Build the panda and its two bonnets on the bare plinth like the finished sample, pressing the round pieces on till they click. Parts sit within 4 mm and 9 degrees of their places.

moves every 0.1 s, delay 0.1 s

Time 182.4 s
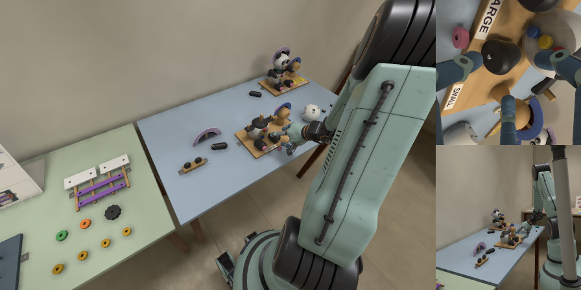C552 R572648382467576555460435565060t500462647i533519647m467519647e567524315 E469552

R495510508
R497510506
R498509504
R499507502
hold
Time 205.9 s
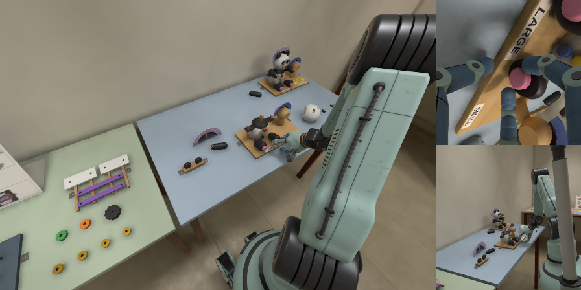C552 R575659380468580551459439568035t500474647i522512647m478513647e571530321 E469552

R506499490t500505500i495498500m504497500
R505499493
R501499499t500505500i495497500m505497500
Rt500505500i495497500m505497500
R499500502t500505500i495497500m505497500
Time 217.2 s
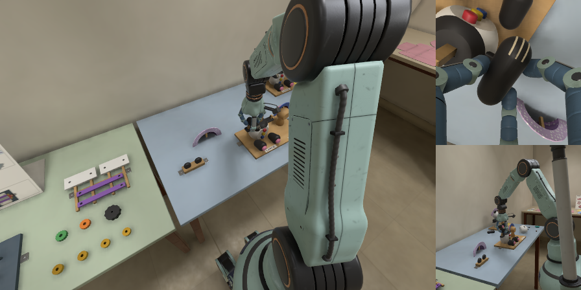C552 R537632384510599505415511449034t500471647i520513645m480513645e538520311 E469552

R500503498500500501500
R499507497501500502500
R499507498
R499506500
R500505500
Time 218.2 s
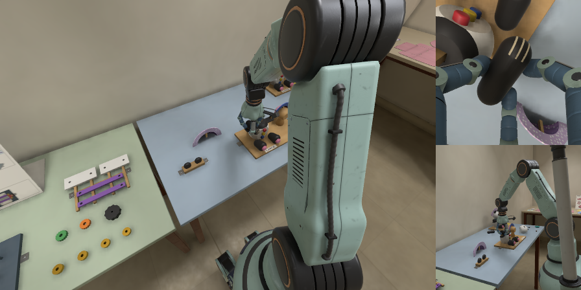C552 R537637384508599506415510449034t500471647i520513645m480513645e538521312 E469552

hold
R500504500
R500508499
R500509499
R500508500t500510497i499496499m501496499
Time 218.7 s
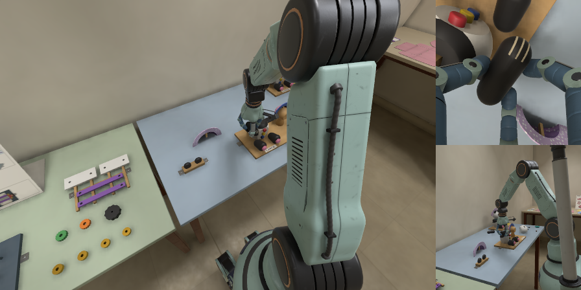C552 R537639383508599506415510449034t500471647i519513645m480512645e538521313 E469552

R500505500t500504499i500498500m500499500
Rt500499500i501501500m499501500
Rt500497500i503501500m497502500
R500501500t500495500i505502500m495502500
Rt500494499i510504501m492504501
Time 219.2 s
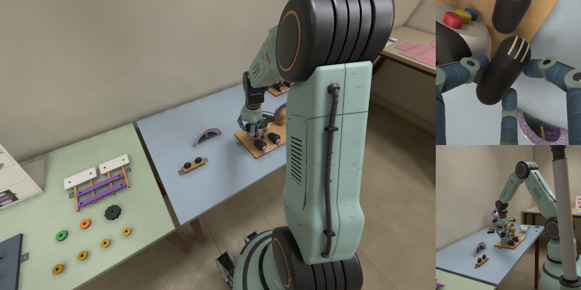C552 R537641383508599506415510449039t500468647i521514645m478514645e538522314 E469552

R500500500t500497499i508503501m493503501
Rm495502501
Rt500501500
hold
Ri501500501
hold
Rm499500500
R500498500
R499485499
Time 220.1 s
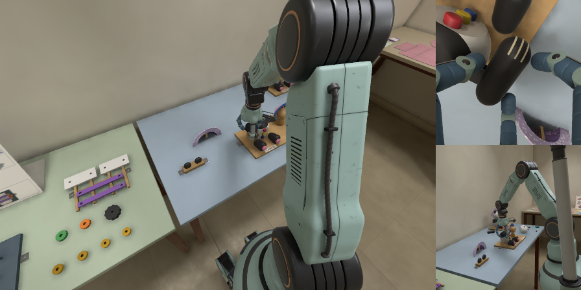C552 R537641383508599506415510449053t500465646i530518647m471517646e538522314 E469552

R498470499
R497460498
R498458498
R499462500
R500471500
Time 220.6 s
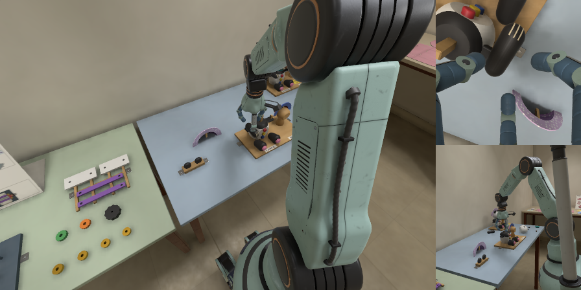C552 R536625383508599506415510449054t500465646i530518647m470517646e538517306 E469552

R500485500
R500496500
hold
hold
hold
B500498500
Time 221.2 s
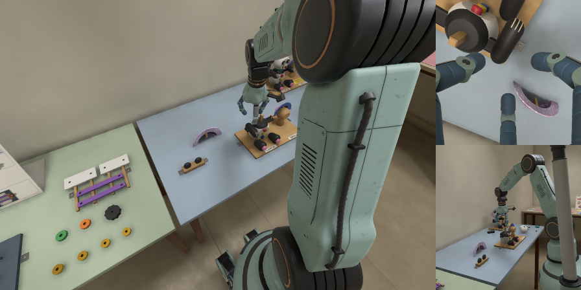C552 R536617383508599506415510449054t500465646i530518647m470517646e539515302 E469552

B500495500
B501492500
B502489500
R500500501 B502485500
B502482500
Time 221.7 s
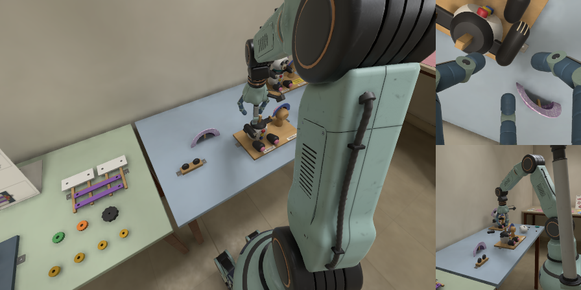C552 R536617383508599506415510449054t500465646i530518647m470517646e539515303 E469552

B502480500
B502477501
B503474501
B503471500
B504469500
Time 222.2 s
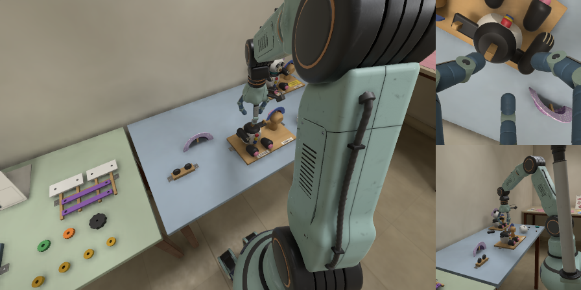C552 R536617383508599506415510449054t500465646i530518647m470517646e539515303 E469552

B504468500
B504466501
B504464501
B504463500
B504463500
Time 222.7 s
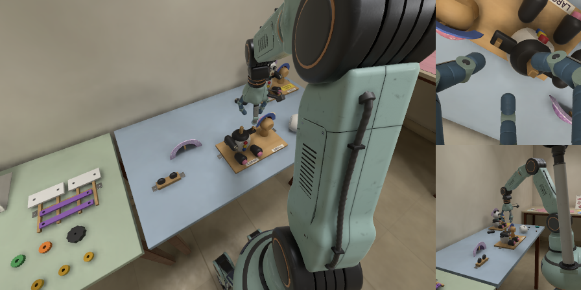C552 R536617383508599506415510449054t500465646i530518647m470517646e539515303 E469552

B504462500
B504461501
B504461501
B504462500
B505462500
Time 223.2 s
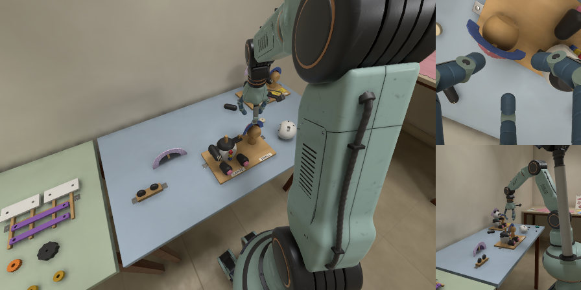C552 R536617383508599506415510449054t500465646i530518647m470517646e538515302 E469552

B505463501
B504465501
B503466500
B503467500
B504468500
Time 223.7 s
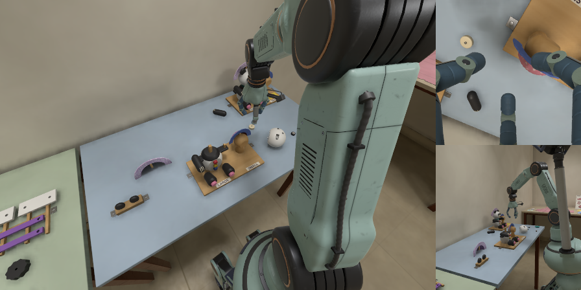C552 R536617383508599506415510449054t500465646i530518647m470517646e539515302 E469552

B504471500
B503474501
B502476501
B502478500
B502481500
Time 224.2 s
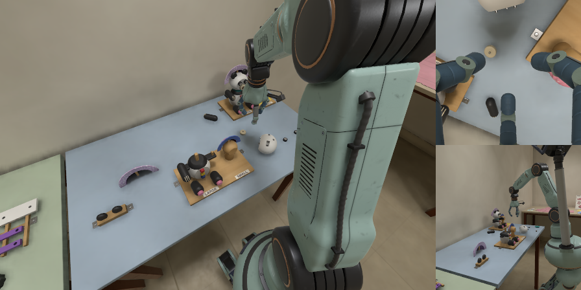C552 R536617383508599506415510449054t500465646i530518647m470517646e539515303 E469552

B502484500
B502488500
B501491500
B501494500
hold
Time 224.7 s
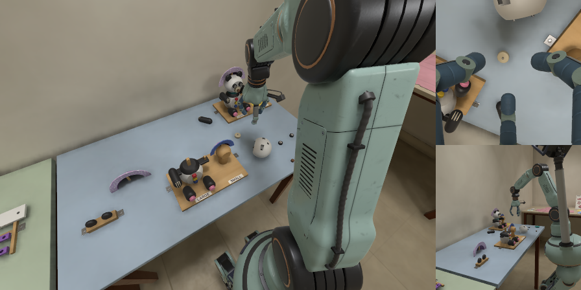C552 R536617383508599506415510449054t500465646i530518647m470517646e539515302 E469552

hold
hold
hold
hold
R490507507500506501500t500496500i504502499m496502500
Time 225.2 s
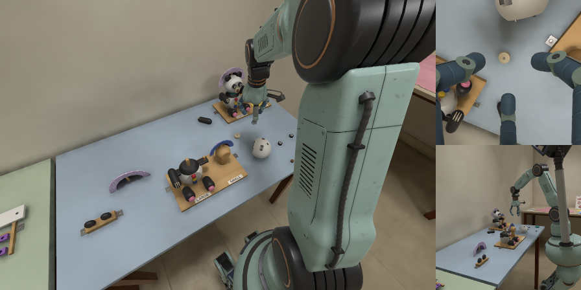C552 R536617383508599506415510449054t500465646i530518647m470517646e539515303 E469552

R478514515501513501500
R471519521501520502500i503502500
R467522523501524503500
R466523523501526503500
R465523524501528503500
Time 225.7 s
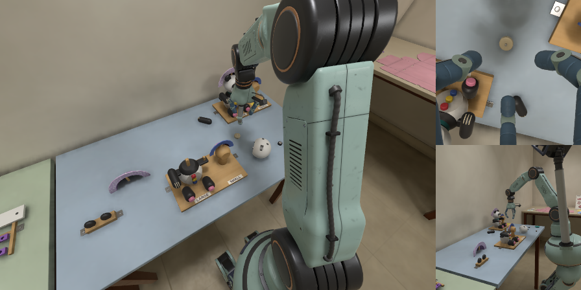C552 R524625390507600505404508474062t500461646i534520647m466519646e534522313 E469552

R466522524501528503500
R467522522501528503500
R467521522501528503500
R467521523501528503500
R466522523500528502500
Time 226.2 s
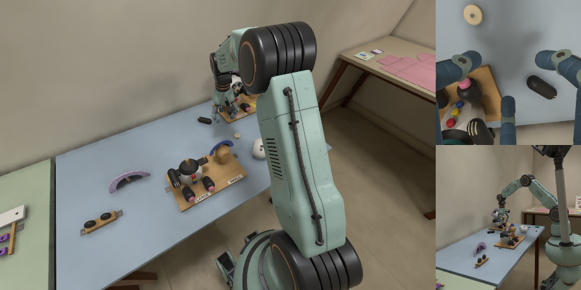C552 R504637403504600502404503527062t500461646i534520647m466519646e525536327 E469552

R466523524500527502500
R467522523500525502500
R470520521500522502500
R475517517501517502500
R481513514501512501500
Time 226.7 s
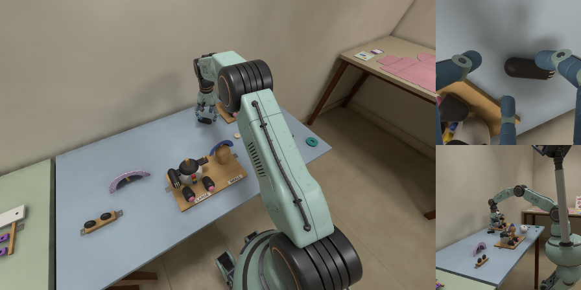C552 R486649415501600499428501569062t500461646i534520647m466519646e516558339 E469552

R489506508501507501500
hold
R500500500
hold
R500501501
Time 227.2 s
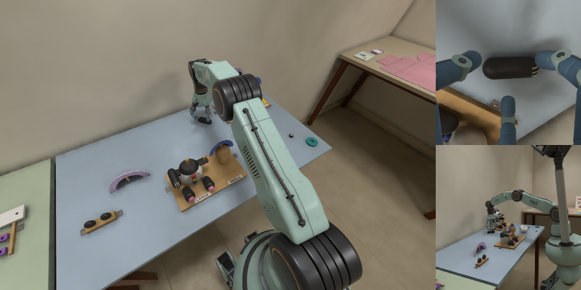C552 R480652418500600500437500577062t500461646i534520647m466519646e514566342 E469552

R500507504500499500500
R501514506
R501520506499499500500
R500521504500498500500
R500518502
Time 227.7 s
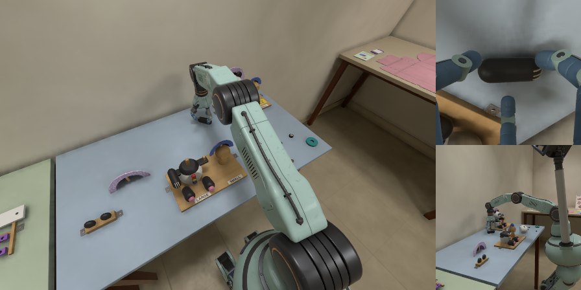C552 R480657420500600499436500577062t500461646i534520647m466519646e514573344 E469552

R500512501t500505500i495497500m505498500
R500507500t500511500i490494500m510495500
R500503500t500511500i490494500m510495500
Rt500511500i489494500m510494500
Rt500511500i492495500m504498500
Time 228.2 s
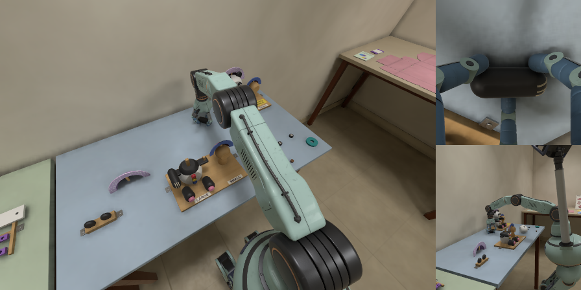C552 R480664421500600500435500576044t500470646i526515647m474515646e513576344 E469552

Rt500501499i497499498m504498498
Rt500501498i495499497m509494496
Rt500504497i491497496m514491494
Ri491499497
Rt500507498i490499497m514492495
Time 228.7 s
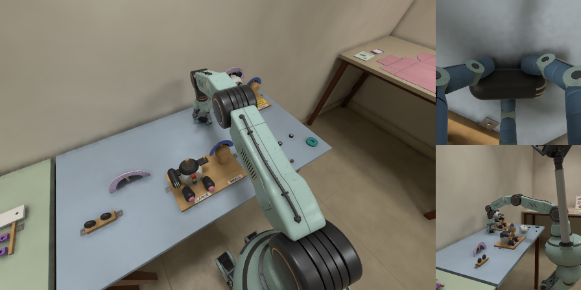C552 R480664421500600500435500576036t500475646i522511646m474514646e513576344 E469552

Rt500506498i491500497m513493495
hold
Ri491501497
hold
hold
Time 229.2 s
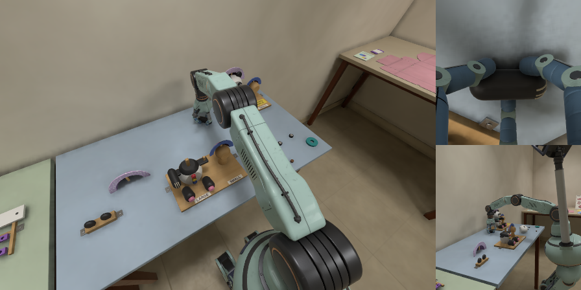C552 R480663421500600500435500576034t500476645i520510645m475515646e513576344 E469552

Ri491502498m513492495
hold
R500498500
R500496500
R500494500
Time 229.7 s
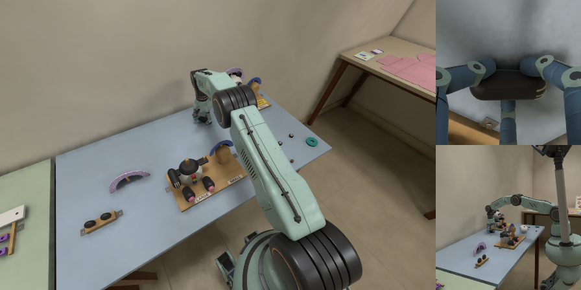C552 R480663421500600500435500576035t500477645i520511645m474515646e513576344 E469552

R500493500
R500494500t500504499i492503498m513491495
hold
Rt500505498i492496496m513493495
hold
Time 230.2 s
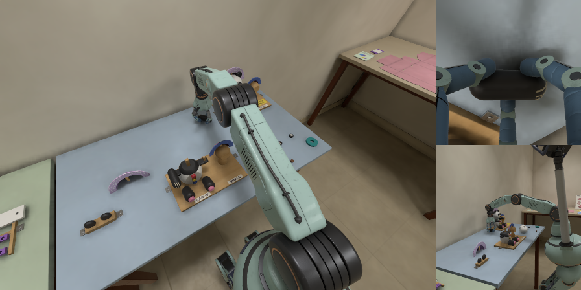C552 R480660421500600500435500576035t500476646i520512645m474514647e513574344 E469552

R500498499
R501487494500496500500
R502475487500491501500i493500498
R503474475499481501500
R504480466499473501500
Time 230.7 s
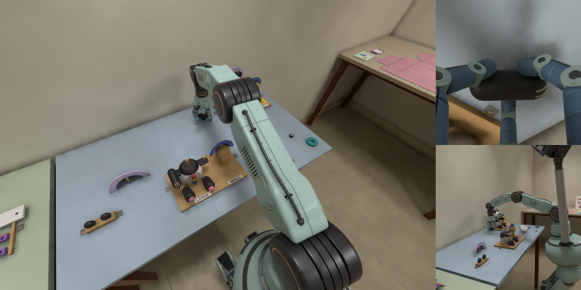C552 R481655418499600500430499571033t500477645i519508644m474515646e514567342 E469552

R504484463500470501500i492501498m512491495
R504485464500470501500
R505486467500470502500
R505486468499469502500
R504485469500469501500
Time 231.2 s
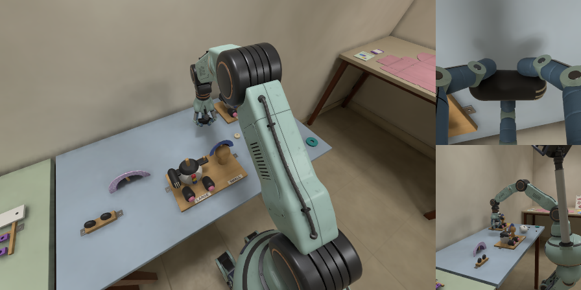C552 R484646399497600500403497524033t500477645i519508644m474514646e517543329 E469552

R503485470500469501500i493502498
R504484471500470501500
R504484471501470501500
R503485471501469501500
R503485471501469501500
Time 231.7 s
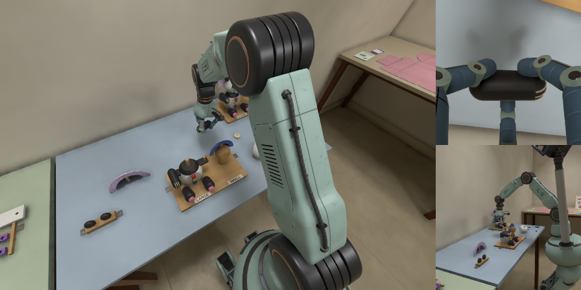C552 R486637383495600499406495467033t500477645i519509644m474514646e521529317 E469552

R504485471501470501500
R504485470501470502500i492503498m512491495
R504487469501469502500
R504488468501469501500
R504490466501469501500i494498498m514494496
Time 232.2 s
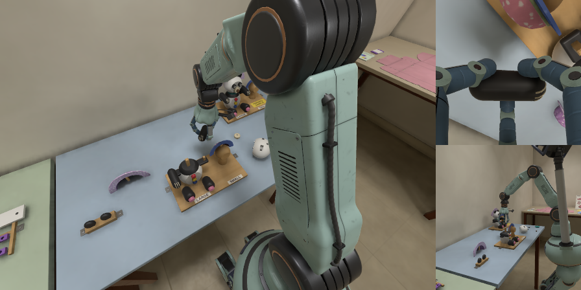C552 R489630366492600499441494420033t500477645i518509644m473514647e526518303 E469552

R504493464502470501500
R505498462502470501500
R504504462502471501500
R502512472501479501500
R500518483500487500500
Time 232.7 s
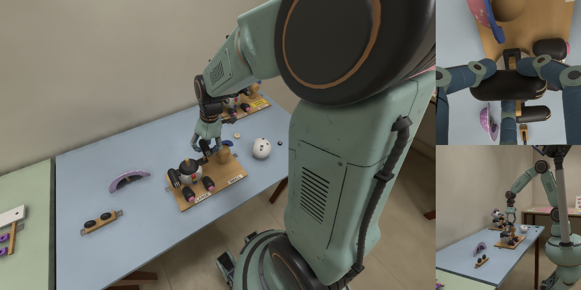C552 R492627346491600499494498400033t500477645i519508644m474515647e532511289 E469552

R500514493500494500500i492500497m512491495
hold
hold
hold
R501502500500501501500
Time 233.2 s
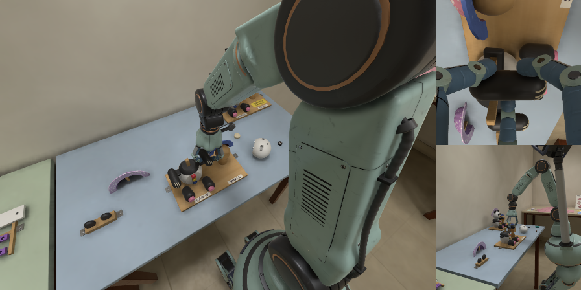C552 R492633341491600498506499400032t500477645i518508644m474514647e531511289 E469552

R502504499500502502500
R502504498500502502500i493501498
R502504498501502502500
R501505499
R500505500
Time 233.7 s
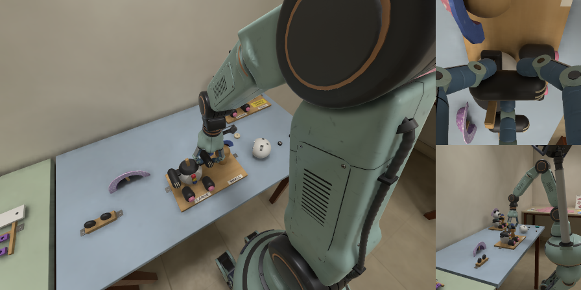C552 R493634341488599499503499400032t500477645i518508644m474514647e532511289 E469552

R500504500
R500504500
R500503500
R500503500
hold
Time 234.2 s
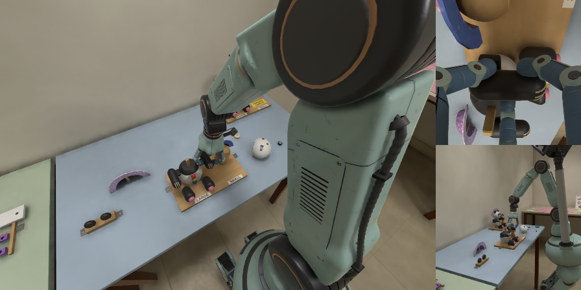C552 R493637341488599499503500400032t500477645i518508644m474514647e531511290 E469552

hold
Ri493502498
hold
R500501500
R500504500
R500507500
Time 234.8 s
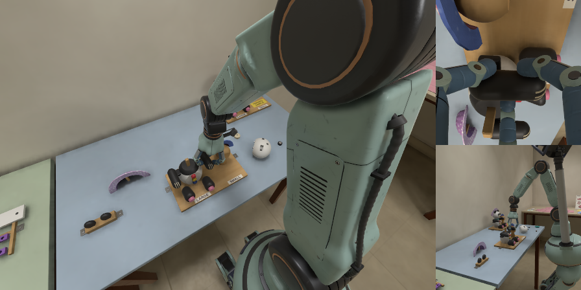C552 R493637341488599499503500400032t500477645i518508644m474514647e531511291 E469552

R500509500
R500509500t500503499i495501499m510493497
Rt500501500i498500500m503498499
Rt500499500i501501500m499501500
Rt500497500i503502500m497502500
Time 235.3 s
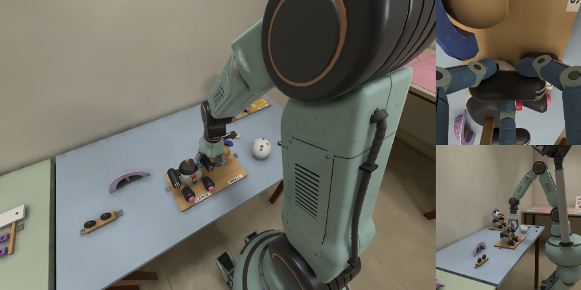C552 R493641341488599499503500400033t500477645i519508644m473514647e529513293 E469552

Rt500495500i504503500m496502500
Rt500490500i510508501m495504499
Rt500490501i509507502m498502500
Rt500494501m501501499
Ri503503501m502500500
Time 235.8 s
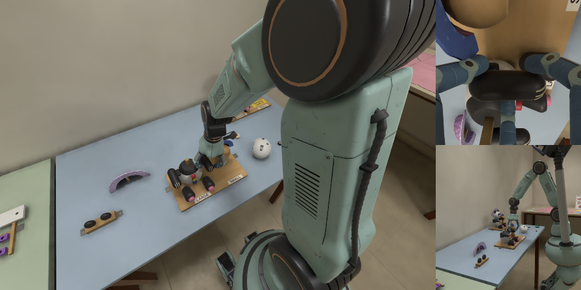C552 R493641341488599499503500400051t500467645i527514645m468518647e529513293 E469552

hold
hold
R504485501
R511470503499502500500
R527470508498511500500
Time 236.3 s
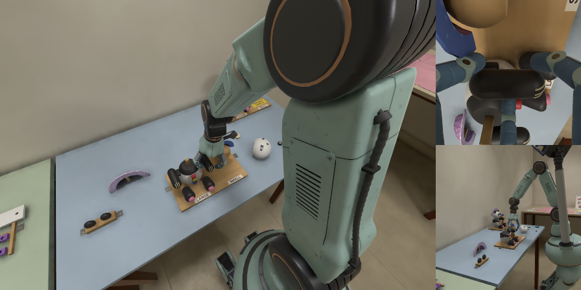C552 R494639341488599499503500400054t500465646i530517646m470518647e531512291 E469552

R541479513498520499500t500493500i506503500m494503500
R549489517497525498500i507504500
R552498518496527498500
R552503518497529498500
R552507517497531497500
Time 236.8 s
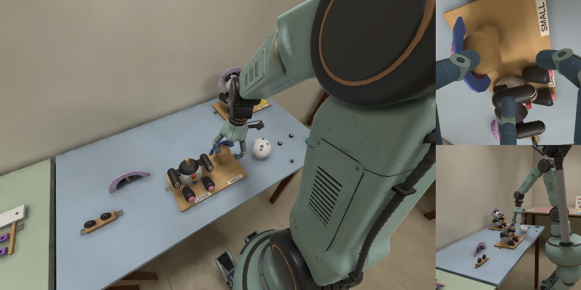C552 R515629349488599499467495406066t500459646i535520646m465520647e538509287 E469552

R552510516497532497500
R550512517497532497500
R548515517497532497500
R547516516498532497500
R547516515498532497500
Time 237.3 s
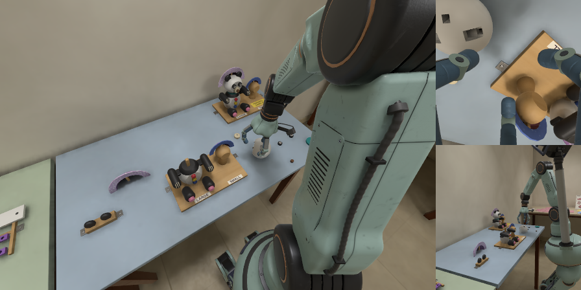C552 R542634358491600499420492440068t500458646i536521646m464521647e543512297 E469552

R546516515498531497500
R546516515498532497500
R546516515499532497500
R546516515499532497500
R547515516499531498500
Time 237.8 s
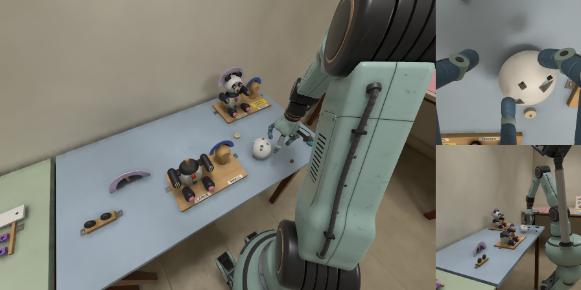C552 R567643367495600499400494497068t500458646i536521646m464521647e552519310 E469552

R549514517499531498500
R549514516499531497500
R549513516500531497500
R550512517500530498500
R549510516500527498500
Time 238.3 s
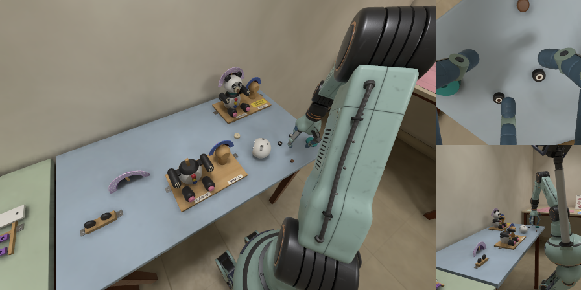C552 R594650377497600499416498554068t500458646i536521646m464521647e566529321 E469552

R546510515500524498500
R538508512500519498500
R529506510501514498500
R516503505501508499500
hold
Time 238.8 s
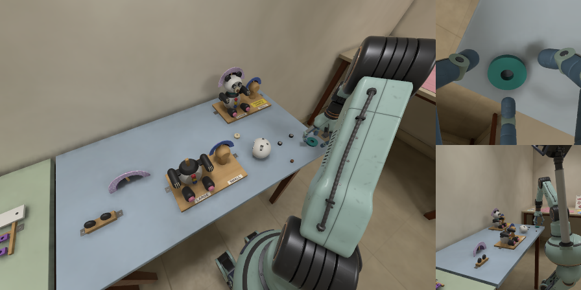C552 R616655385499600499445500583068t500458646i536521646m464521647e578540328 E469552

R500500500
hold
R500501501
R500505506
R500510511500500499500
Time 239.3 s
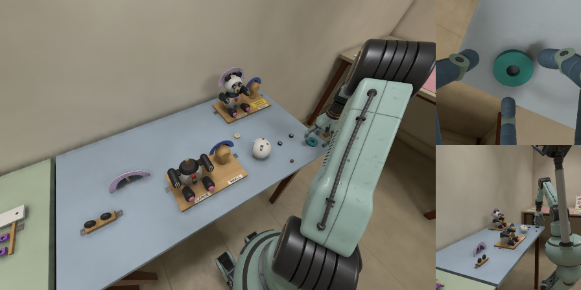C552 R618656386500600500447500585068t500458646i536521646m464521647e579541328 E469552

R501515511
R501518508
R500516504
R500512500t500505500i495497500m505497500
R500506499t500511500i490494500m510494500
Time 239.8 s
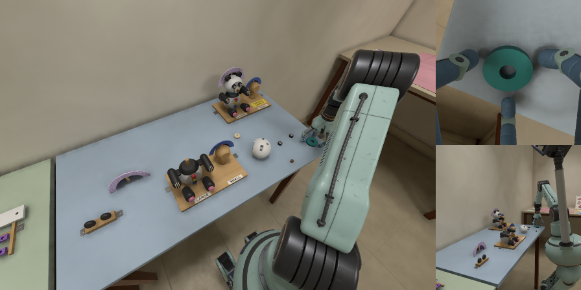C552 R618663390500600500447501585068t500458646i536521646m464521647e581548333 E469552

R500504499t500511500i490494500m510494500
Rt500511500i490494500m510494500
Rt500500499i498499500m502499500
Rt500502499i495498499m505497498
Ri495498498
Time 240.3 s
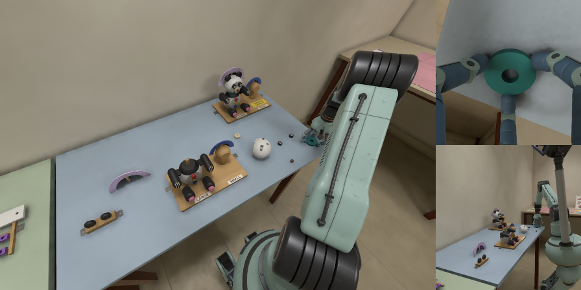C552 R618664391500600501447500585052t500468646i530517647m470517647e581548333 E469552

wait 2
R500500499
R500496499
R500492500
R500491500
R500494500
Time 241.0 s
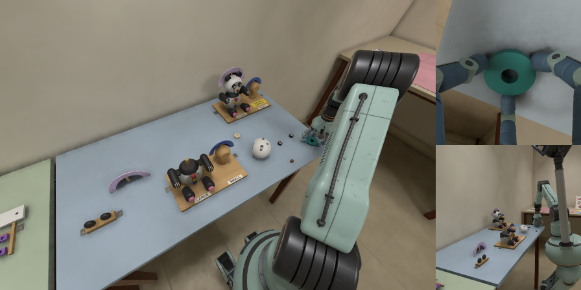C552 R618663390500600500447500585051t500468646i530517646m470517646e580547333 E469552

hold
hold
hold
R494487497500499500500
R485474495500497500500
R471471490500495500500
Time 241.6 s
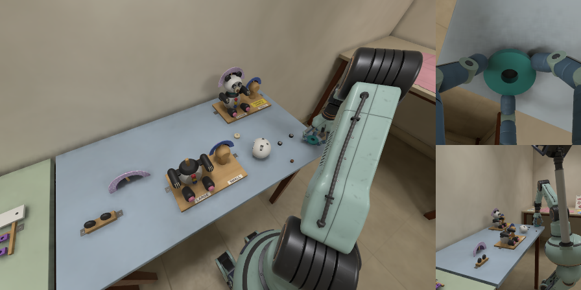C552 R617659390500600500446500584051t500468646i530517646m470517646e579545331 E469552

R459476486500493500500
R453480485500491500500
R452482484500491500500
R451482483499491500500
R451483483499490500500
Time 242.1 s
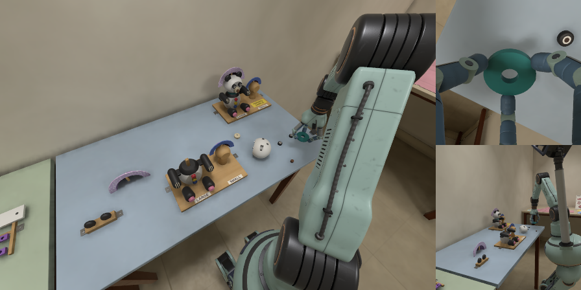C552 R596646382501600501435500576051t500468646i530517646m470517646e565529321 E469552

R452484484499489500500t500503499i496497499m505498499
R451484484499489501500
R451484483499490501500
R451484483500489500500
R451485484500489500500
